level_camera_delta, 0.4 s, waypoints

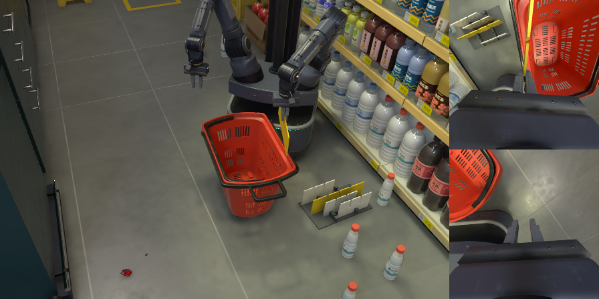R -132 1180 1821, 0 100 0, -97 0 25, 24. L 260 1161 1539, 1 100 0, -100 1 -2, 3. Base. Camera 1664, 0 66 75, 100 0 0

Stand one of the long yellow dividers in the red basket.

R500500500 L333529490500471500497 B500500500
